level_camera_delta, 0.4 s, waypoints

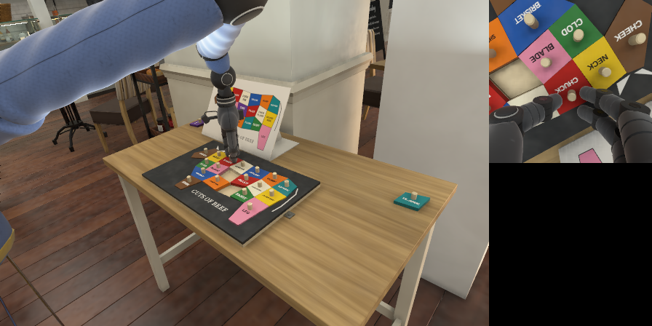R -88 484 921, -1 100 1, -14 -1 99, 23, tips 0 -24 177, 15 23 179, -15 21 178. Base. Camera 529, -5 49 87, 100 10 0

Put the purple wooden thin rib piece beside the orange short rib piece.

R489466506500500500501t500500500i500500500m500500500 B500500500
